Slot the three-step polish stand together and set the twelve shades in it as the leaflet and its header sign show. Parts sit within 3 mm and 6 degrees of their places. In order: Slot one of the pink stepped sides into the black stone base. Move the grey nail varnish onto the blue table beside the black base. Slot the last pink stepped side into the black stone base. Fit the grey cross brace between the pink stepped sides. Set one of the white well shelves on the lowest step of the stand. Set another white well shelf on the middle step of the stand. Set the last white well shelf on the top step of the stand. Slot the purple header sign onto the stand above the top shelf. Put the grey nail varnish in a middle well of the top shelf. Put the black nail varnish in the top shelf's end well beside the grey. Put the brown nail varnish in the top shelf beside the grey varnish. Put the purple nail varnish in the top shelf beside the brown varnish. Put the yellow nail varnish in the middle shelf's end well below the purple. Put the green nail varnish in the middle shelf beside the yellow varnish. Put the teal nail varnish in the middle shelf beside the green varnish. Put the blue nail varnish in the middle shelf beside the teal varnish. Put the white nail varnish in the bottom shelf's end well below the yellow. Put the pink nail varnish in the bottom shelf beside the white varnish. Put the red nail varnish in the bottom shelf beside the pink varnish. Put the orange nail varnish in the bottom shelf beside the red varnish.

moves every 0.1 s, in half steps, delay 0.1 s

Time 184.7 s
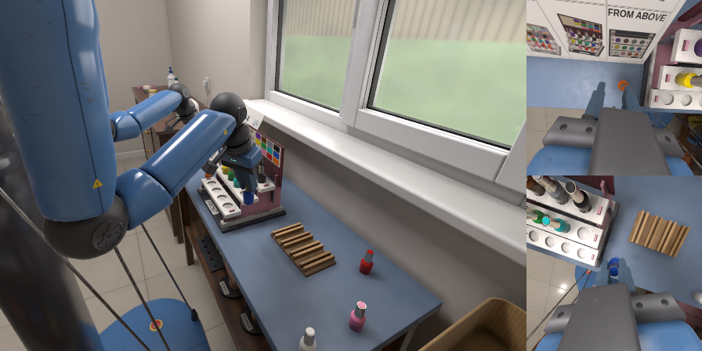C527 R497590411518594528584500446018e449558328 L452602497532594513537501407033e397558419

R486514600
R488520591
R491520568
R496516544
R499508521
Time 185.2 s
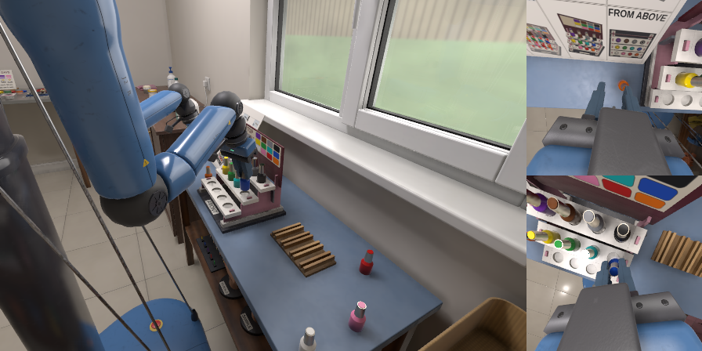C527 R494595432518594529585500447018e455558343 L452602497532594513537500407033e397558419

hold
hold
R500500498
hold
hold
R500510500
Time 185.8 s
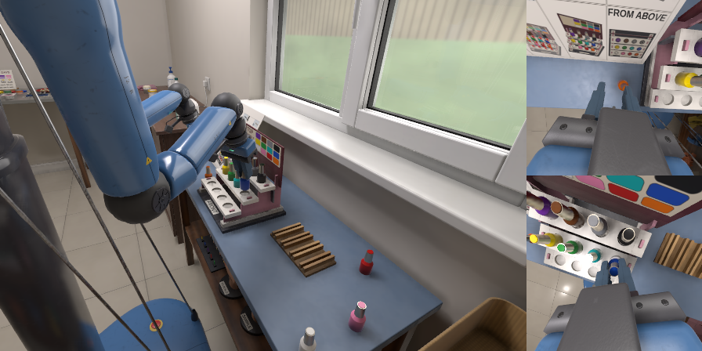C527 R494595433518594529585500447018e456557343 L452602497532594513537500407033e397558419

R500522498
R499528496
R500524498500500500517
R500514500
R500506502
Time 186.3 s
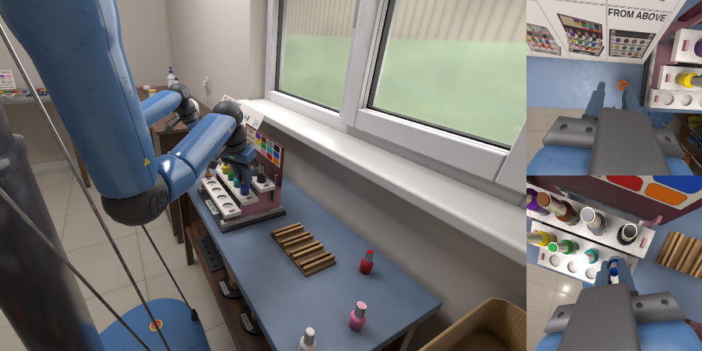C527 R494601433518594529585500447018e455558342 L452602497532594513537500407033e397558419

hold
R500500500
hold
hold
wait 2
R500478500 L493500514
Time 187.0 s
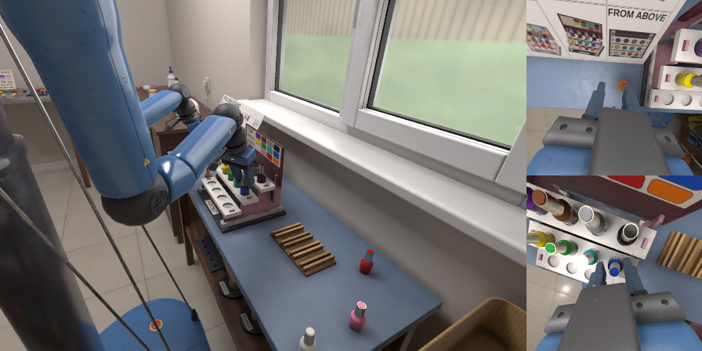C527 R494601433518594529585500447035e455558342 L452602497532594513537500407033e397558419

R501452496500500500507 L484500530
R506430480498502500500 L476498545
R513422460497506503500 L471498552
R523436433495508505500 L476500545
R531460411493510506500 L483500531
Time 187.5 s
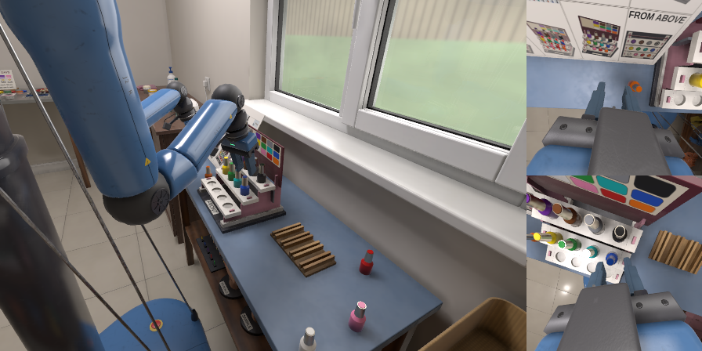C527 R496586427517595527583501444041e456558341 L447602507532594513537500407033e401558426

R534482398493512506500 L491498514
R534500391493512506500
R534514389491512506500
R535520393492512508500
R535524395492512508500
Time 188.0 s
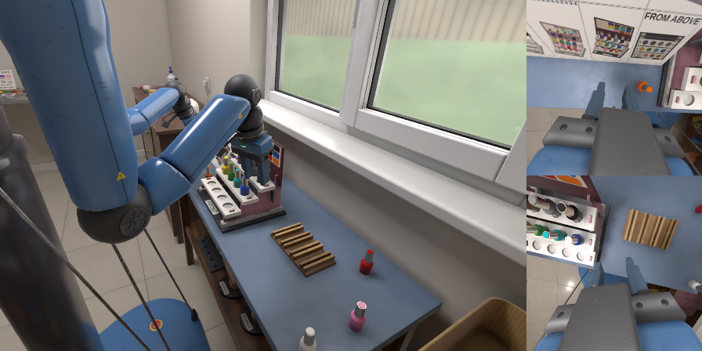C527 R505584399514597520577502436042e449558330 L445602510532594513537500407033e401558427

R533528396491512506500
R533532394491512506500
R533532396491512506500
R533534396491510506500
R533536396491510506500
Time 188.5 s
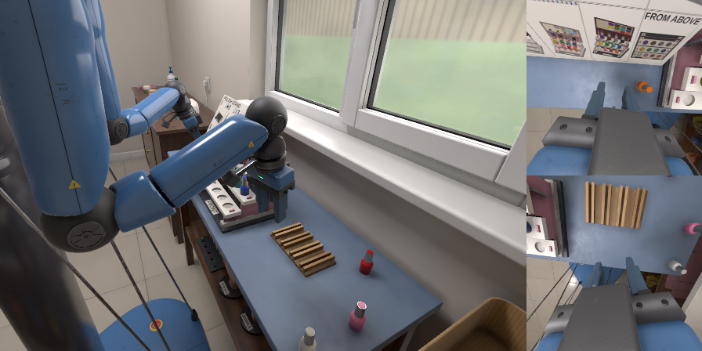C527 R515591371509599512569503428042e442558328 L445602510532594513537500407033e401558427

R534540398491512506500
R534540398491512504500
R532540398491512504500
R532542398491512506500
R531542403491512506500
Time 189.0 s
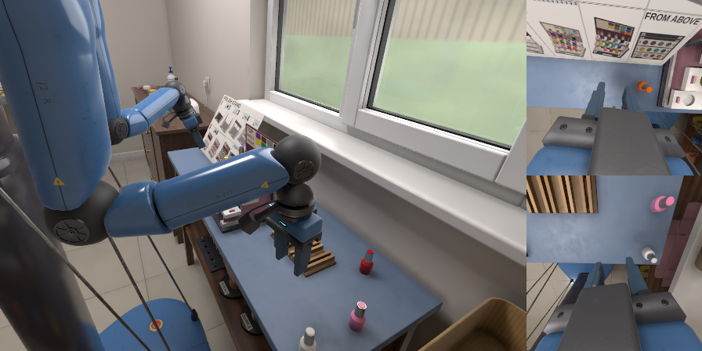C527 R523602343504600505561502421042e444558332 L445602510532594513537500407033e401558427

R529540411491512506500
R523530431493508506500
R515522451
R507512476
hold
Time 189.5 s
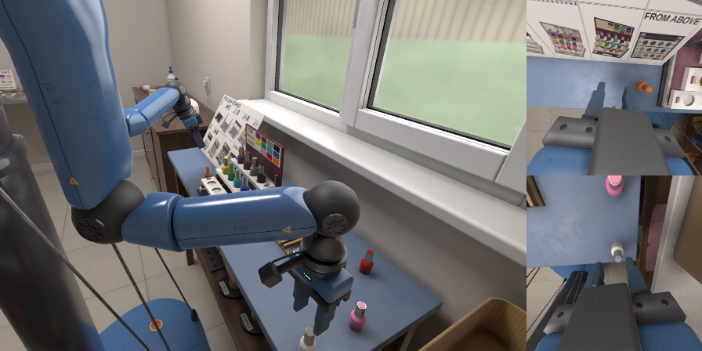C527 R529610324499600500556501417042e450558333 L445602510532594513537500407033e401558427

hold
hold
hold
R502512500
R502526500
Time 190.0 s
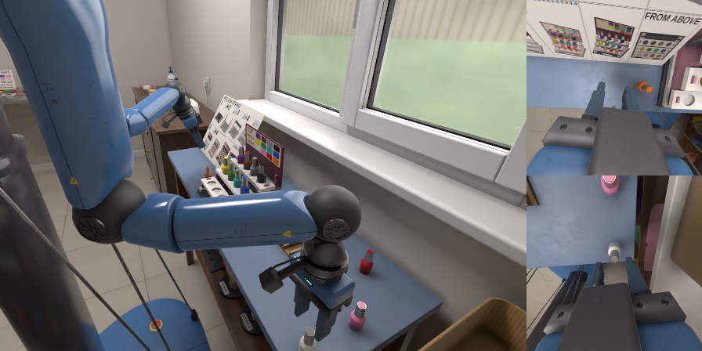C527 R529610324500600500556500417042e450558333 L445602510532594513537500407033e401558427

R500536500
R500542500
R500536500
R500524500500500498460
R500514500500500498460
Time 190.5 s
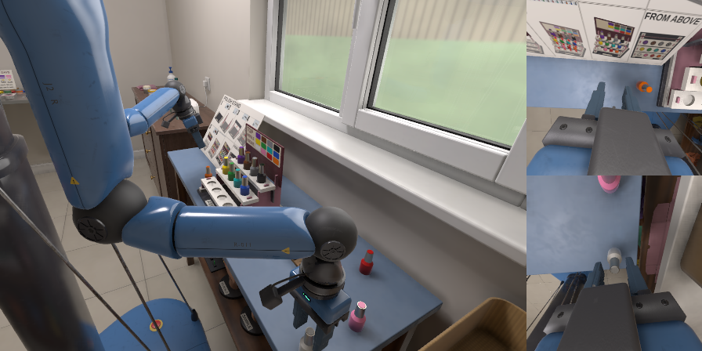C527 R530620324500600500556500417042e450558333 L445602510532594513537500407033e401558427

R500506500500500500460
hold
hold
R500500500500500500473
hold
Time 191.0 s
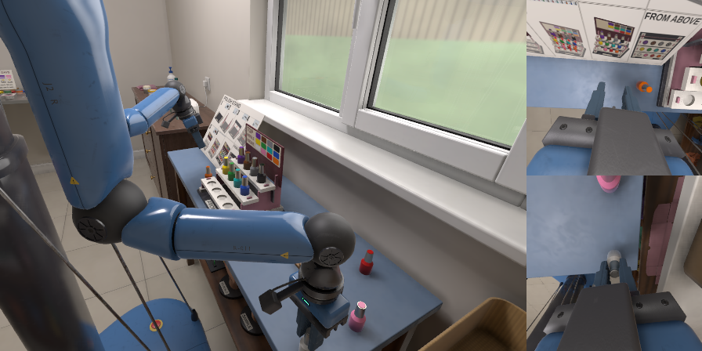C527 R530621324500600500556500417018e450558333 L445602510532594513537500407033e401558427

hold
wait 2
R498478500
R495454503
R482434519
R466424539
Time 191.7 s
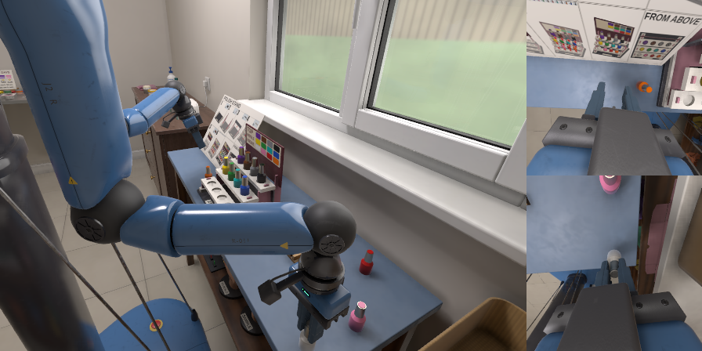C527 R528613326500600500556500417017e448558333 L445602510532594513537501407033e401558427

R450434559
R439450572
R434466579
R431478582
R432486586
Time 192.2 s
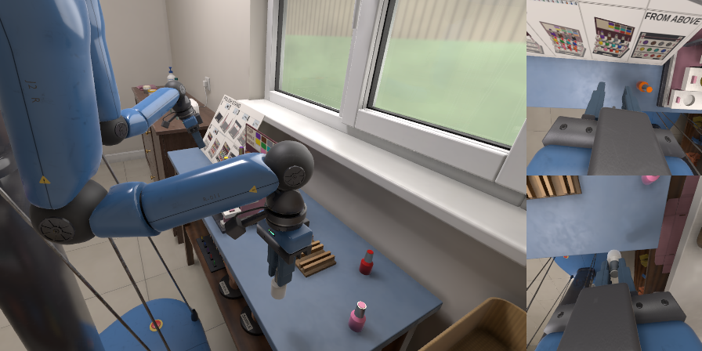C527 R512600345500600499556499417017e435557329 L445602510532594513537500407033e401558427

R432490588
R435494589
R437496591
R439498592
R442500596
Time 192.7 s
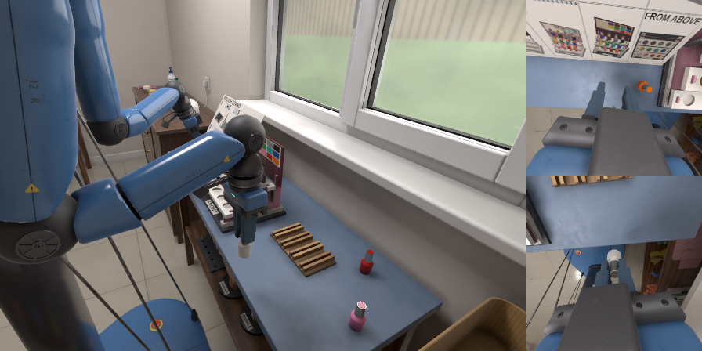C527 R494598369500600499556499417017e436556319 L445602510532594513537501407033e401558427

R445502597
R447502599
R449502600
R452504604
R457504605
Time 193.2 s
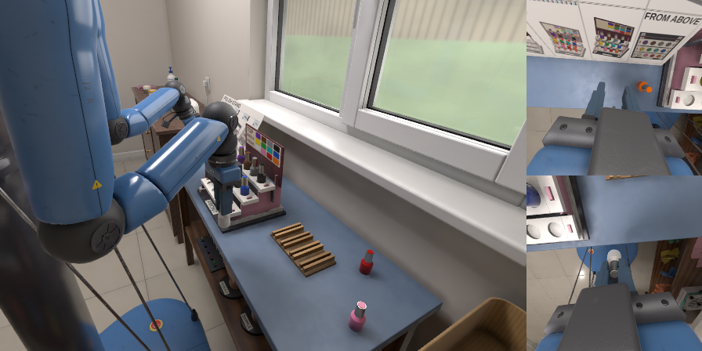C527 R481599396500600499556499417017e448558326 L445602510532594513537501407033e401558427

R459504606
R463504607
R465504607
R468504608
R470506608
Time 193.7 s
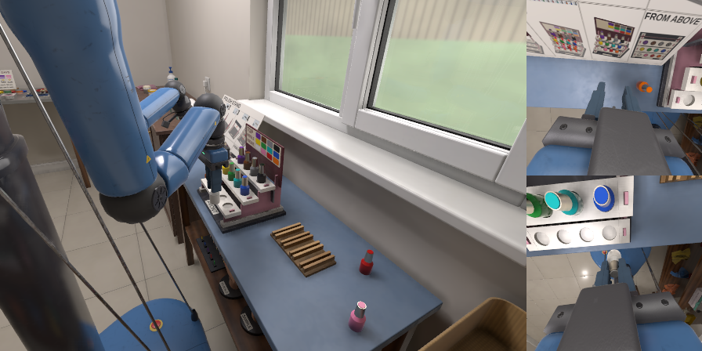C527 R471600425500600499556499417017e455557349 L445602510532594513537501407033e401558427

R474506607
R475506606
R477506606
R478506598
R483504576
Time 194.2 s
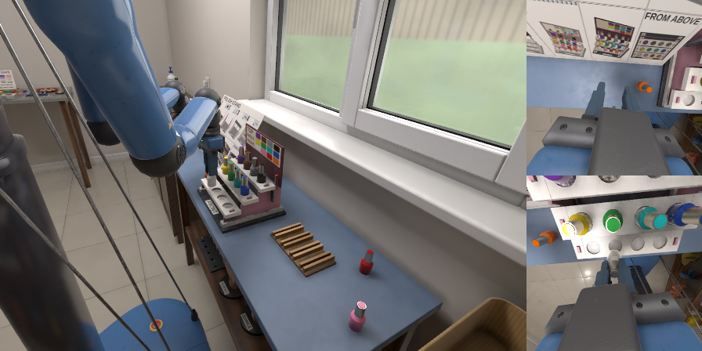C527 R464602453500600499556499417017e456548374 L445602510532594513537501407033e401558427

R490502547
R497500521
hold
hold
hold
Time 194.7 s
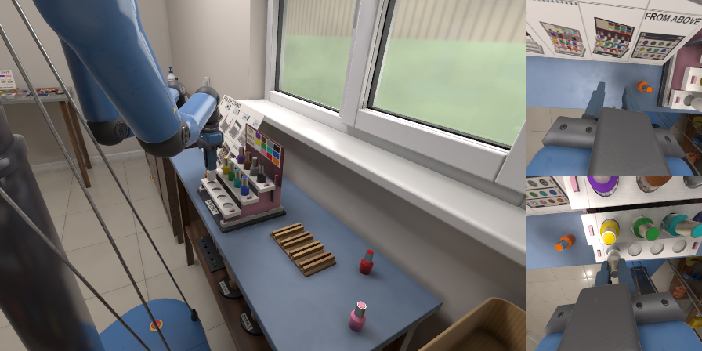C527 R463602459500600500556500417017e456545380 L445602510532594513537500407033e401558427

R500510500
R500522500
R500526500
R500524500500500500517
R500516500
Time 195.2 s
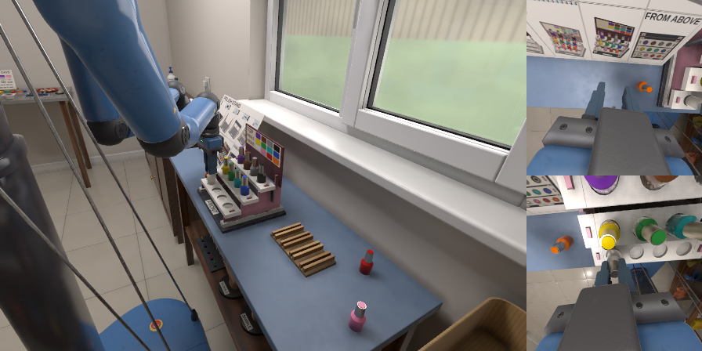C527 R463608459500600499556500417017e456545380 L445602510532594513537500407033e401558427

R500508500
hold
hold
hold
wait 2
R500476498
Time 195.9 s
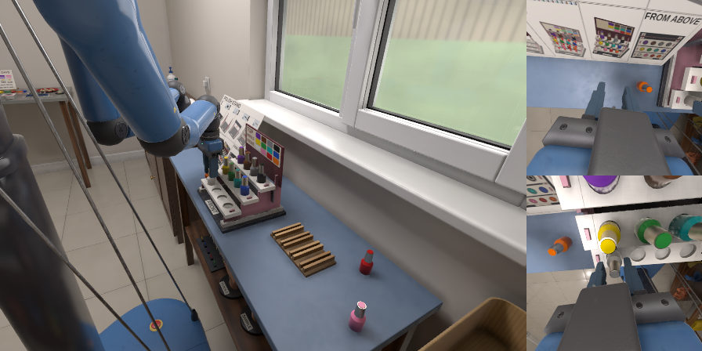C527 R463609459500600499556500417034e456545380 L445602510532594513537500407033e401558427

R503452495502500500508
R516434480504500499500
R532428460506500499500
R548440442508500498500
R561458426510500498500
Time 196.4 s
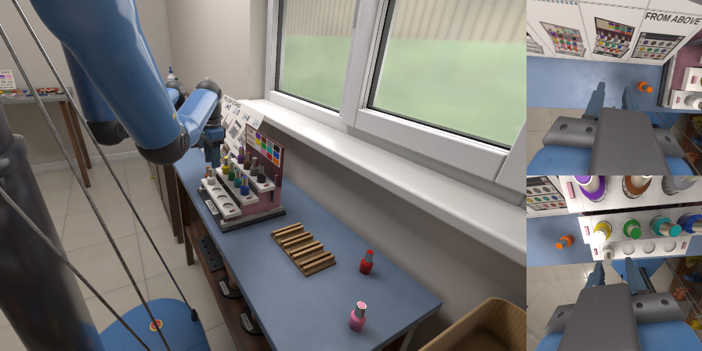C527 R468594454501600504556503417042e457549371 L445602510532594513537500407033e401558427

R567478419512500497500
R569492416511500495500
R570500414511500493500
R570506414508502492500
R570510414506502490500
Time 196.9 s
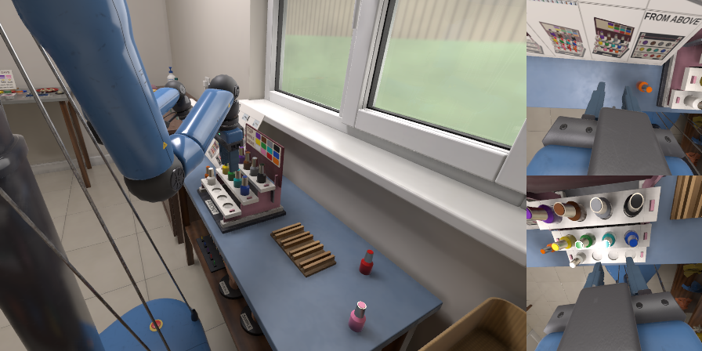C527 R486590431504599515556510418042e458557349 L445602510532594513537500407033e401558427

R570514414504500491500
R570518414502500491500
R570520414502502491500
R570520414498502490500
R570520412496500491500
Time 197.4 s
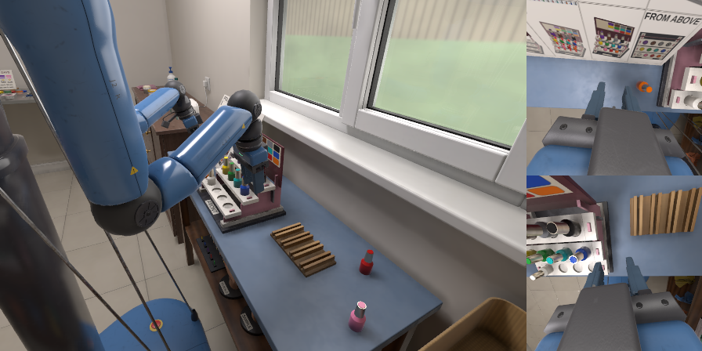C527 R505594408512598518556509418042e452558334 L445602510532594513537500407033e401558427

R568520412494500493500
R568522412493502496500
R570522412491502496500
R570522412489500498500
R567522410488500501500
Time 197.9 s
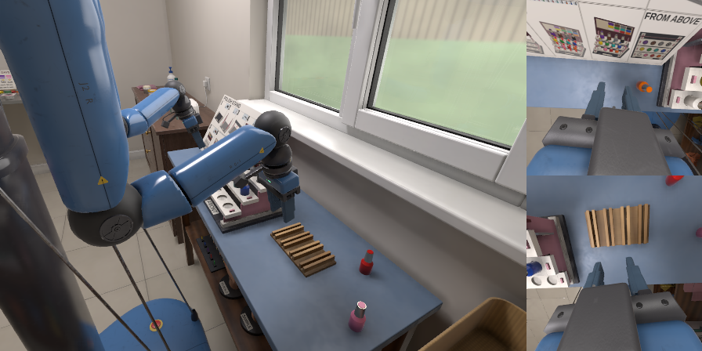C527 R524599383516598512556501417042e450558332 L445602510532594513537500407033e401558427

R567520410488502503500
R567520410491502506500
R565520411492500508500
R565520411490500509500
R566520413490500511500
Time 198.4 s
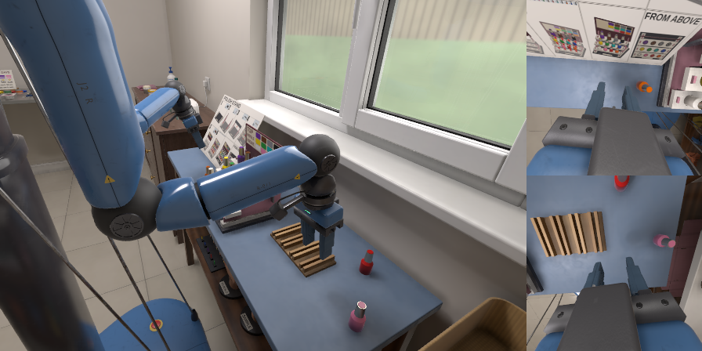C527 R542605359511599504556498417042e461558335 L445602510532594513537500407033e401558427

R564520415494500512500
R560518420496502511500
R545514438496502509500
R530508460497500507500
R514504480
